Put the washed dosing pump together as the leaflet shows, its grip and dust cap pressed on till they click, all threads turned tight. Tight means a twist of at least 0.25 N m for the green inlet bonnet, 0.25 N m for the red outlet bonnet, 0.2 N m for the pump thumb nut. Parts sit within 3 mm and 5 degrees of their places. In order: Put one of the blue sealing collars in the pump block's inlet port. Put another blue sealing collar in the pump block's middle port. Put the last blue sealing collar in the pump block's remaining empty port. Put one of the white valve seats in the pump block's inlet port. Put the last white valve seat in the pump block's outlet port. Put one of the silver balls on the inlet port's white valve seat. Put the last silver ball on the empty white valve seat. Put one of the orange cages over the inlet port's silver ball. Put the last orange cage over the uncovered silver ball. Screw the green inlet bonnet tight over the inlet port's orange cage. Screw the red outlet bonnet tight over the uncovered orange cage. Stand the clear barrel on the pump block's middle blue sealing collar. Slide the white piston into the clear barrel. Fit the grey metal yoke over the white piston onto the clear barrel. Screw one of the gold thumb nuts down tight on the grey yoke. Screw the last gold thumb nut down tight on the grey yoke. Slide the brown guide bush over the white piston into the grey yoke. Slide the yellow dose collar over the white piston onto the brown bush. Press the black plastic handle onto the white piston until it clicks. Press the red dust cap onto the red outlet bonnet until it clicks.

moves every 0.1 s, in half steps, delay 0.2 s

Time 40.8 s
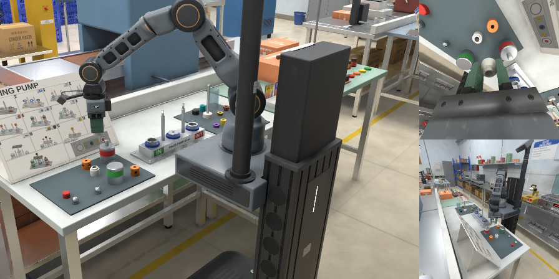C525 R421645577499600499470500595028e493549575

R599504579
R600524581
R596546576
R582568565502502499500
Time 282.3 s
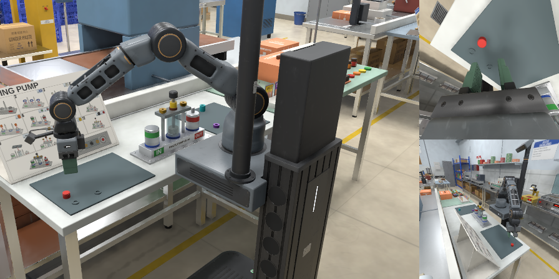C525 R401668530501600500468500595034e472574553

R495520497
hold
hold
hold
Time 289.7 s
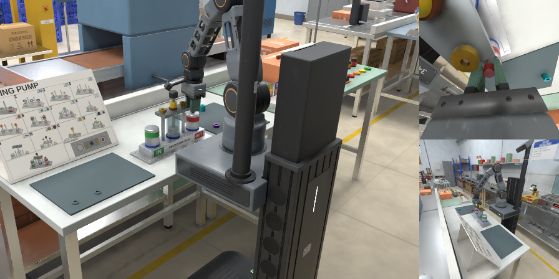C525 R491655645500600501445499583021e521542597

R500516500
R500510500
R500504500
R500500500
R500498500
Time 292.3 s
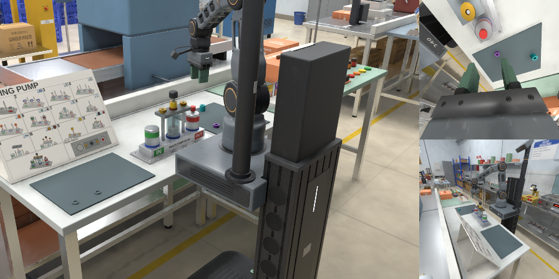C525 R499624654500600501445499584054e530538584

R504500505
hold
hold
hold
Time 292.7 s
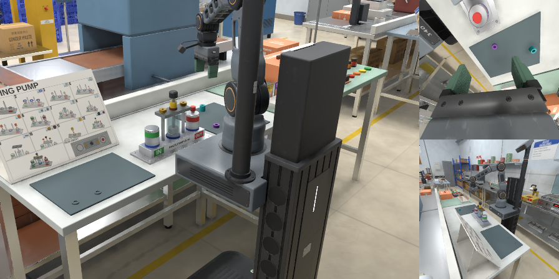C525 R503622658500600500445500584090e530538586

hold
hold
hold
hold
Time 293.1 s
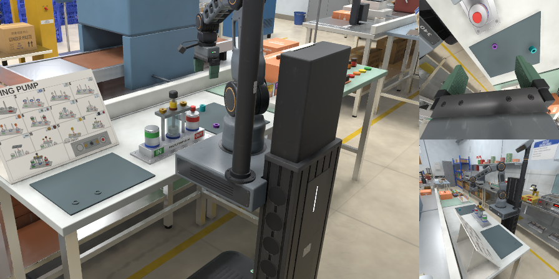C525 R503622658501600500445500584094e530538586

hold
hold
hold
hold
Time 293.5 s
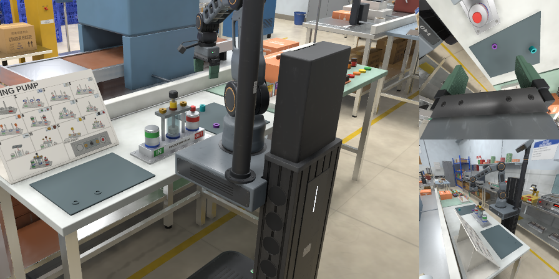C525 R503622658501600500445500584094e530538586

done
